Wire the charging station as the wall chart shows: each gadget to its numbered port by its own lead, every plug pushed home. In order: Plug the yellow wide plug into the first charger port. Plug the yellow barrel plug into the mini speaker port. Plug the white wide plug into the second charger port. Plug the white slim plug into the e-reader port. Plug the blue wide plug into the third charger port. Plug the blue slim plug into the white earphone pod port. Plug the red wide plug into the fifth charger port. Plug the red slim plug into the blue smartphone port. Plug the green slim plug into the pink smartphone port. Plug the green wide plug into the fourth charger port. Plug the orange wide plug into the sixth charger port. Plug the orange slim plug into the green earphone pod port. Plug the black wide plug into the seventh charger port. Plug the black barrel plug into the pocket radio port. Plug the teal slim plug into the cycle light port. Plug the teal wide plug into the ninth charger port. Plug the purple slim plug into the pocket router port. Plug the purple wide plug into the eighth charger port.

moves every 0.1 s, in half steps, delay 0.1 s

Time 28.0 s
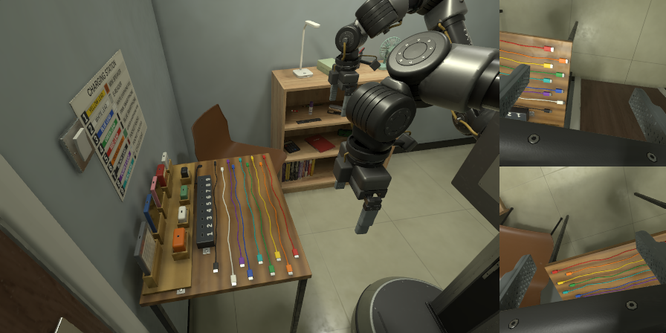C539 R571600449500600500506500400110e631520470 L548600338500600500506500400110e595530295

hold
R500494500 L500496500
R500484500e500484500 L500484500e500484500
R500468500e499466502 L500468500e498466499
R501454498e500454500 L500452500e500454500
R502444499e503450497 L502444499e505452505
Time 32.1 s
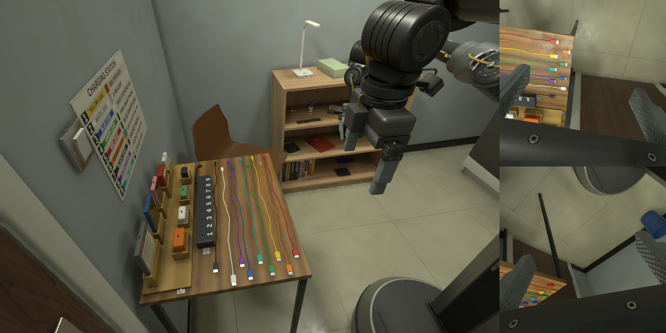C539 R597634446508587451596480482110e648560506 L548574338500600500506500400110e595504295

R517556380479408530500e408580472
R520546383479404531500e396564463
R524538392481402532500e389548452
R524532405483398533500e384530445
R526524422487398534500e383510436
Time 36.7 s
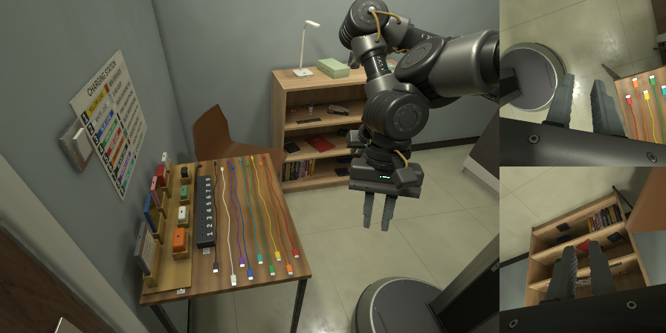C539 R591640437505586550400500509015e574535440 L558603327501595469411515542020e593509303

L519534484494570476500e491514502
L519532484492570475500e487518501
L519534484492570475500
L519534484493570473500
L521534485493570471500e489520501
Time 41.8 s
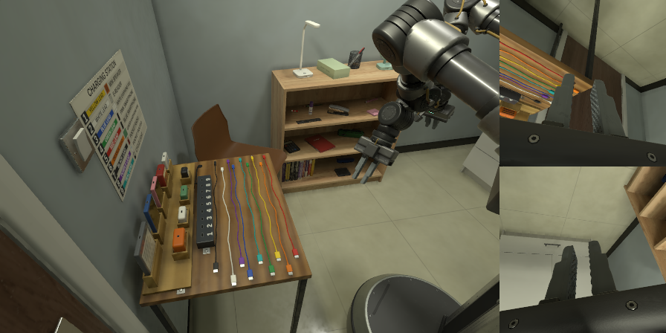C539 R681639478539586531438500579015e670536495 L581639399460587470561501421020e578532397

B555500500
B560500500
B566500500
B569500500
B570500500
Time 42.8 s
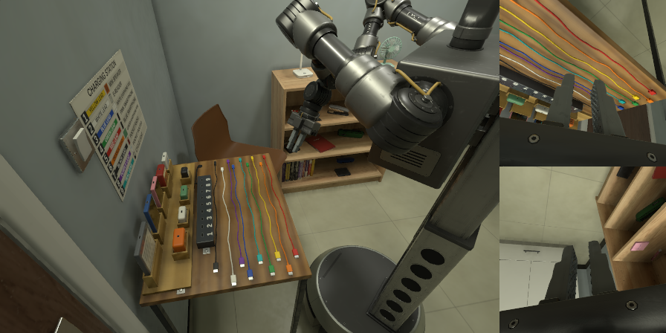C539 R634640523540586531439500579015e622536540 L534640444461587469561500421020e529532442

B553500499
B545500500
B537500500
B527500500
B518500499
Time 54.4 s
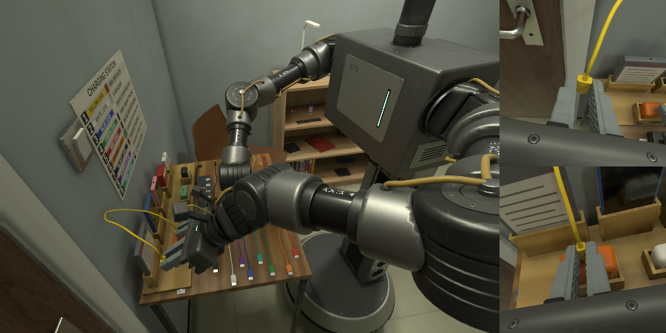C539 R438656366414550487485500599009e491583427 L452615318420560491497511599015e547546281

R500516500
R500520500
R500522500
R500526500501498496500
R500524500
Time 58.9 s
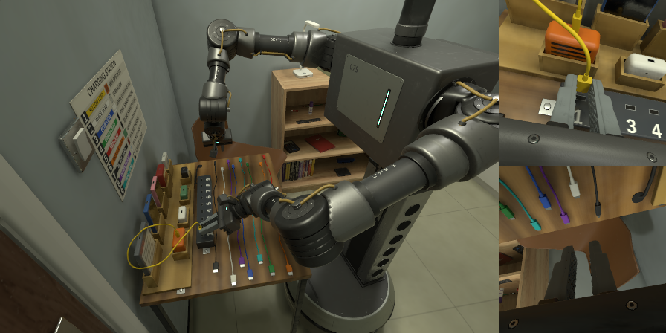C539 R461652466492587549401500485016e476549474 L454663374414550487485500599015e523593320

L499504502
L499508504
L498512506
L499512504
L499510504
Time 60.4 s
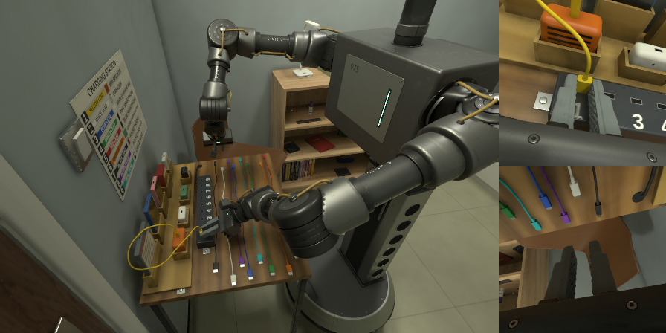C539 R462652466492587549401500485016e476549474 L454669375413548486484500599015e522595325

hold
hold
hold
hold
hold
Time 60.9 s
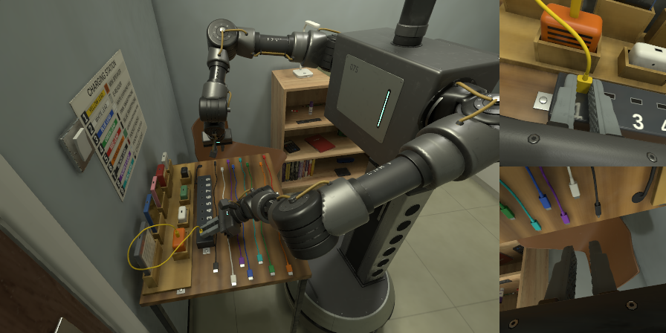C539 R461652466492587549401500485016e476549474 L454669375414549486484500599015e522595324

L500502500501500498510
L500502500501502496507
hold
L500500500500500500500
L510492501501506496500
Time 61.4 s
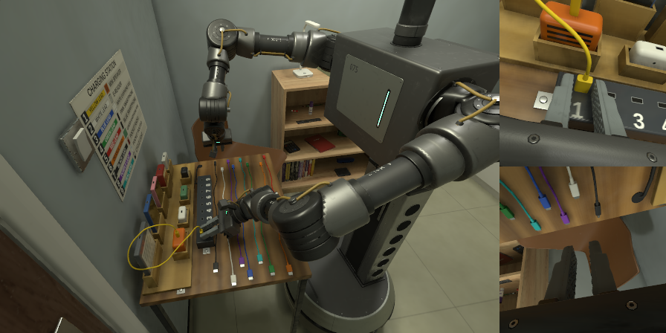C539 R461652466492587549401500485016e476549474 L454669375414550487485500599022e522595324

L526482503501516490500
L542466505500526484500
L558456508497530481500
L559456506489532478500
L551468502476538475500
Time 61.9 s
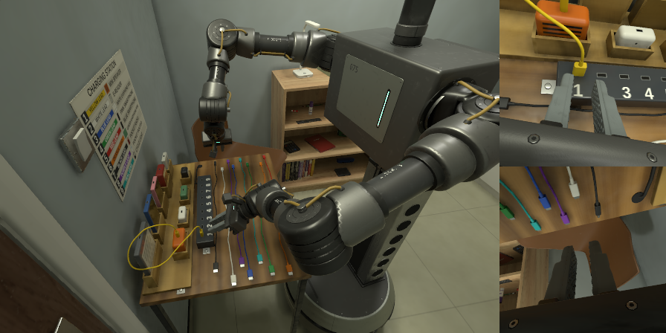C539 R461652466492587549401500485016e476549474 L464662376420560502504502600022e524589314

L540482499466544472500
L537490496461546468500e481436509
L536492489461546468500
L536490481459544468500
L539490471460544466500
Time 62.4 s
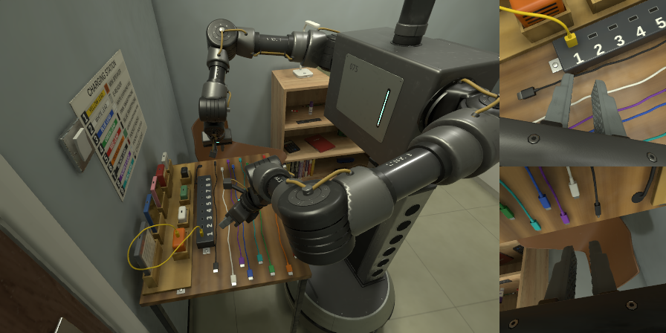C539 R461652466492587549401500485016e476549474 L473658375437577509540522589022e522576311

L541490466460542464500
L540490455461542462500
L537490448461540462500
L536492439461538460500
L535492433460536458500
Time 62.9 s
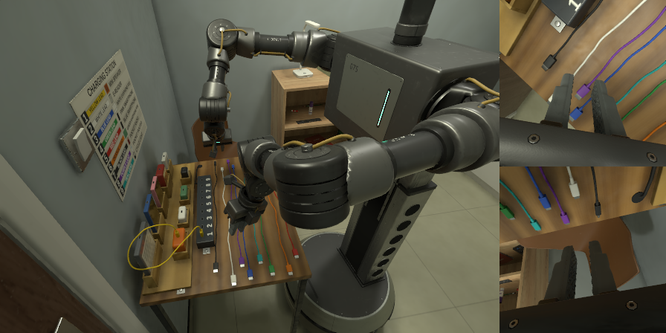C539 R461652466492587549401500485016e476549473 L484655364469595495580529553022e520561316

L529494427460534456500
L521496423459532453500e483466560
R500514500 L499508423457526455500e476478593
R500536500 L467522433455520460500
R499562502 L452542456462512471500
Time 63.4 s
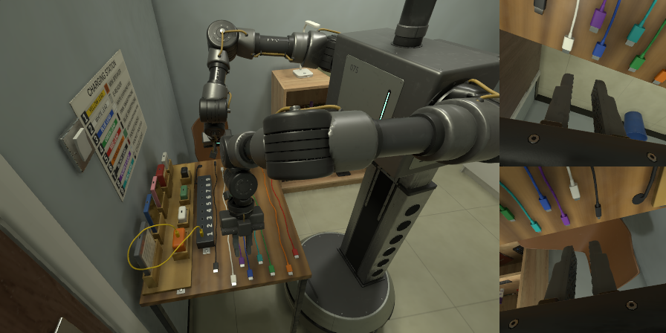C539 R462654466492587549401500485016e475550473 L488656345501593464598507521022e516553328

R498580501 L459568482477506485500
R500580500 L474578495488502497500
R501566498 L490570497
R502542499 L498546499
R502518499 L500522500
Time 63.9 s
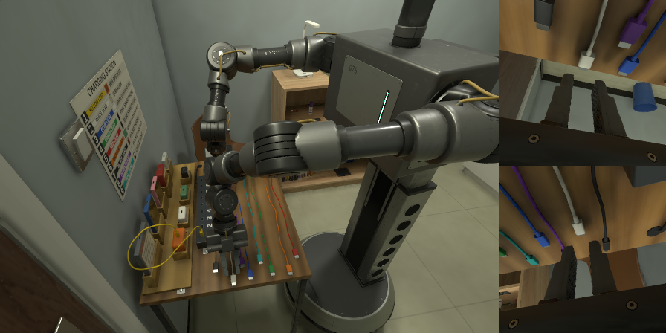C539 R461672466493587549401500485016e475564470 L481672341509587451599500517022e512571349

hold
R500500500
hold
R500506500 L500506500500502500500
R500520500500498500500 L500518500500504500500
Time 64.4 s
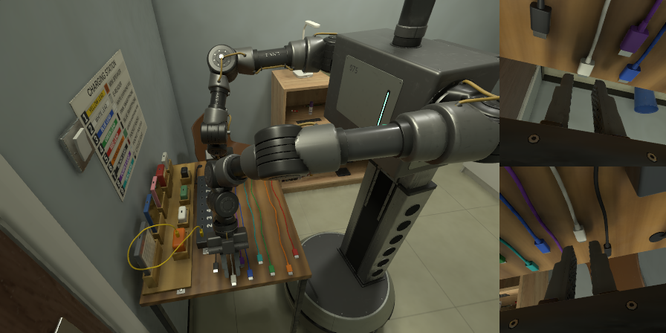C539 R461673466492587549401500485016e475566469 L481673341508587451599500516022e513573350

R500528500 L500526500500504500500
R500526500500498500500 L500528500500504500500
R500520500 L500522500
R500514500 L500514500e505520497
L500506500e504516495
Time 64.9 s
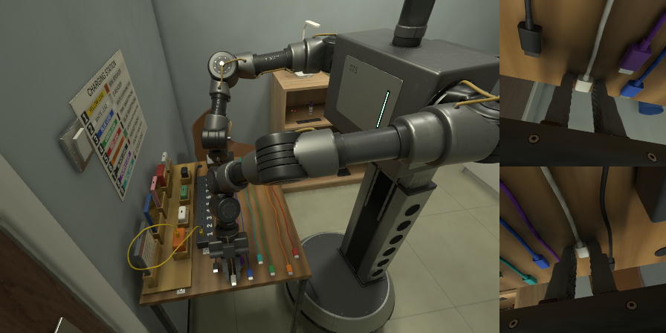C539 R461679466492587549401500484016e475571468 L480679341507586450599500513022e513577351

R500504500
hold
hold
R500504500500500500484 L500504500500500500478
hold
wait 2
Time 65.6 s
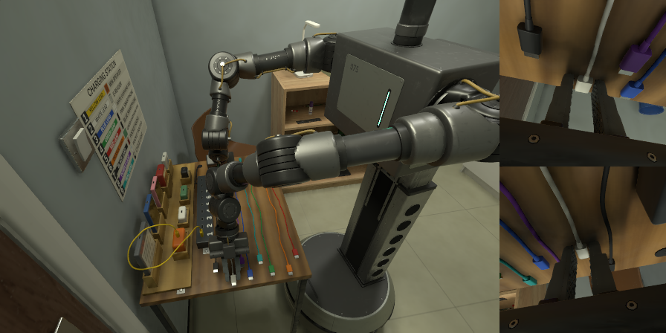C539 R461679466492587549401500484012e475571468 L481679341507586450599500513016e514579351

hold
hold
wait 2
R498480501 L498480499
R498450501 L498452499
R498414499 L499416498502498501500
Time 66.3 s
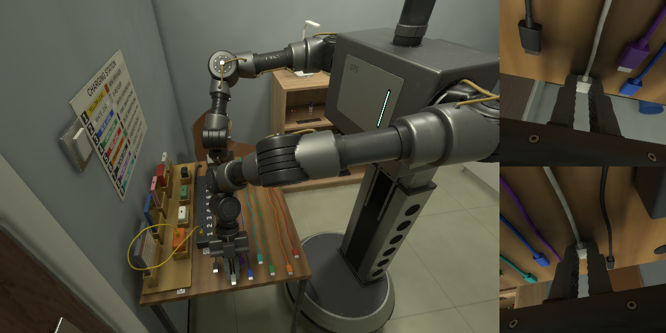C539 R461678466492587549401500484011e475571468 L481678341507586450599500513015e513578350

R499394496495504503500 L499396498503496503500
R490388483487514511500 L488388497509488511500e502394457
R478392469477522516500 L476390495517480521500e512388443
R464410457466530524500 L463404492524470532500
R458428451459536528500 L455418490529466537500
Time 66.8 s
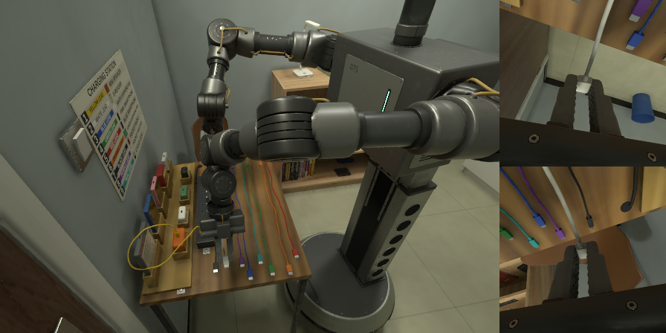C539 R458653463489590541401491492011e475550478 L478653340502590456597508521015e513554340

R453432445456538531500 L449424488532462542500
R453434445456538531500 L447426489534462543500
R455434446456538531500 L449428490532464542500
R453434445455538533500 L447424487532462542500e540480416
R452438441455538533500 L449426484531462544500
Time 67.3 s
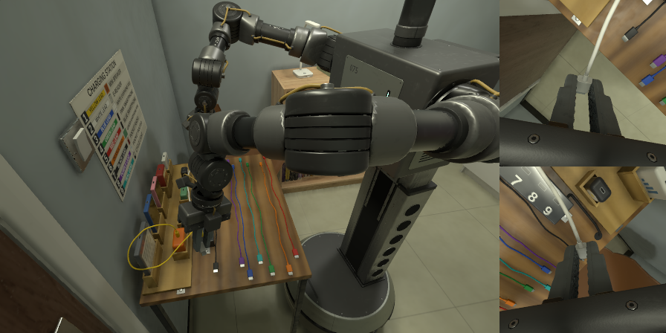C539 R446633448470595509412469537011e479540493 L464631337476595481574531559015e522541317

R455448431456538531500 L453434476532462542500
R456462413456538531500 L460444464531462544500
R460480398458536530500 L470456450532464542500
R465502387463532527500 L484472431533464545500
R473516380468528524500 L494486417533464545500
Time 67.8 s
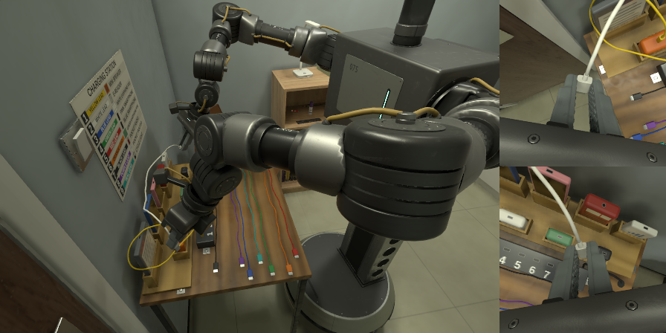C539 R434622427445583488440471575011e479540492 L453615329445583493536531588015e534540296

R477528381473526524500 L502498405532464542500
R480532384473524522500e493546390 L507504407529466537500
R482536387473522522500 L509504424522472531500
R482534387473522522500 L507502446516480523500
R481534389474522520500 L504502472507490512500
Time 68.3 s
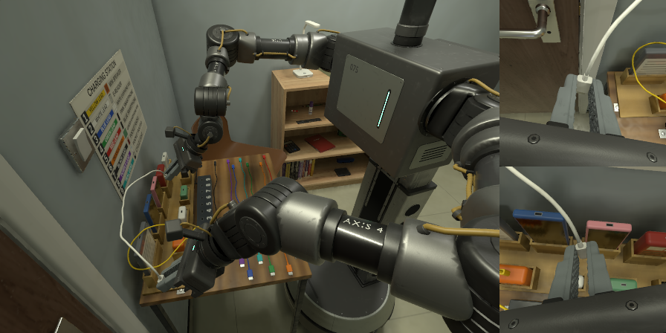C539 R429630396427567484464483592011e476551465 L454615307423563492501513599015e554553274

R481534389476522520500
R485534388476520518500
R491528392479518517500
R497516399486512513500 L500500500
R505508406
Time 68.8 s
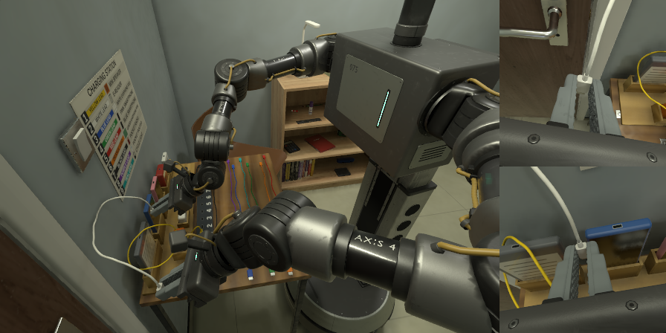C539 R424638368415552486484499599011e483569436 L454615304421560491497512599015e557556272

R510504411
R513502416
R510488426e553524438
R507474444e535516462
R498460479e500498500
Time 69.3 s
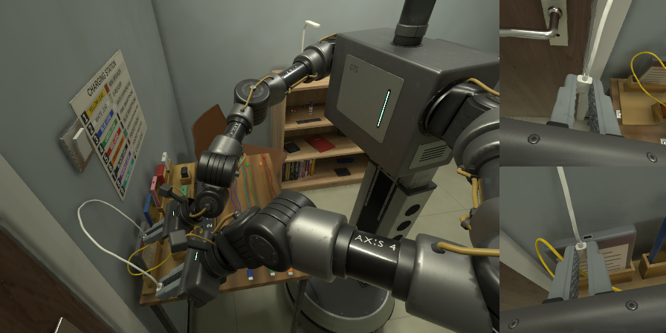C539 R426636347415550487485500599011e498576415 L454615304421560491498512599015e557556272

R489456511
R474468534
R469490535
R480502521
hold
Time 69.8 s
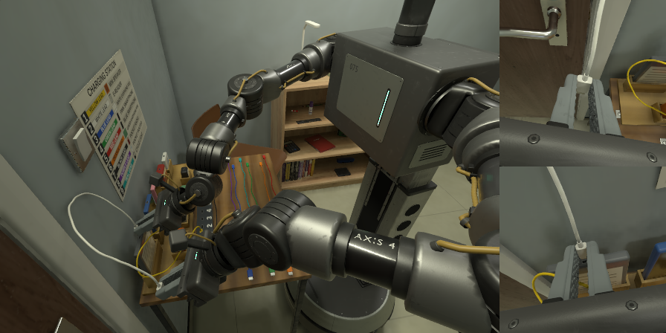C539 R422630351414550487485500599011e494574420 L454615305421560491498512599015e557556272

hold
hold
R499500502
hold
hold
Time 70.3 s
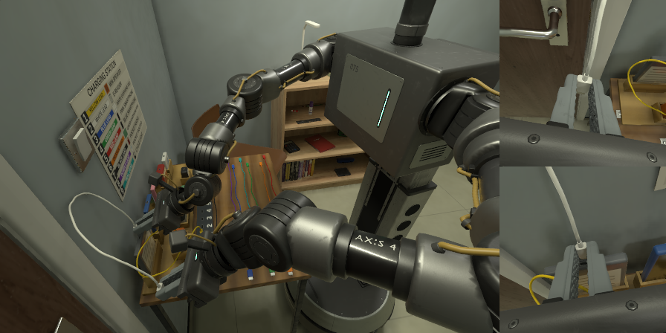C539 R421630351414550487484500599011e494574420 L454615304421560491498512599015e557556272

hold
hold
R502500501 L501498502
R501504498
R501508496
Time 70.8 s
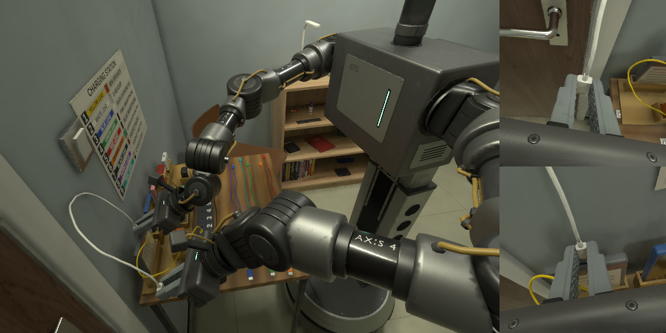C539 R421630351414550487484500599011e494574420 L454615304421560491498512599015e557556272

R502510494
R502510494
R501510496 L500500500
R501510498
R500510500
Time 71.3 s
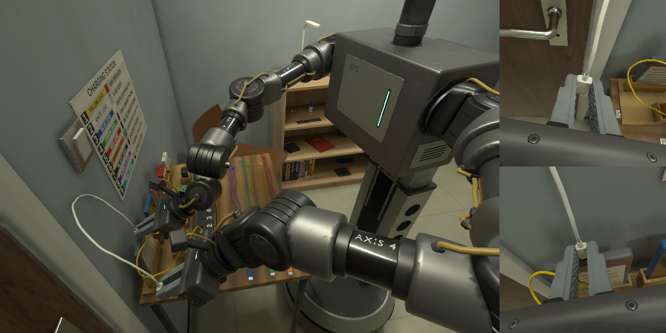C539 R422633349414550487484500599011e495576419 L454615304421560491498512599015e557556272

R500510500
R502514501
R500516500
R500520500
R500524500
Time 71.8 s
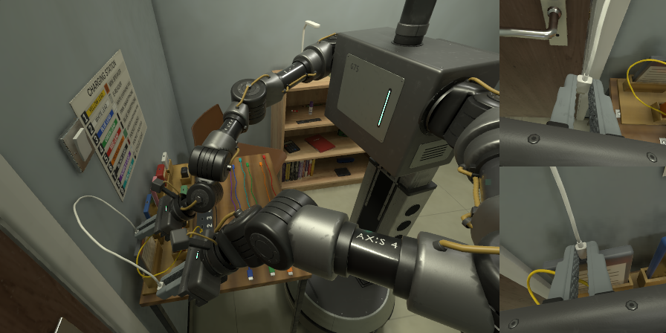C539 R422634349414549487485500599011e496577418 L455615305421560491498512599015e557556272

R500526500
R498526499
R500528500
R498504499501500498500
R498504499501500496500
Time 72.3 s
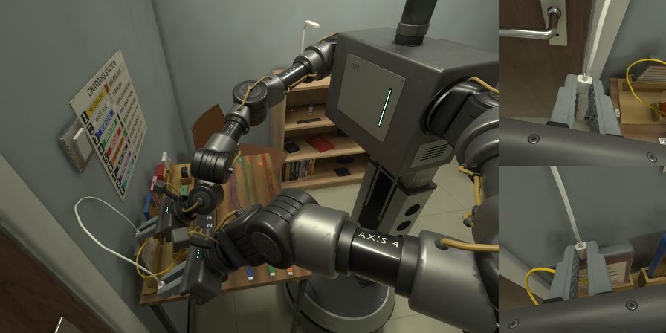C539 R422635349413547487485500599011e496579418 L455615305421560491498512599015e557556272

hold
hold
hold
hold
hold
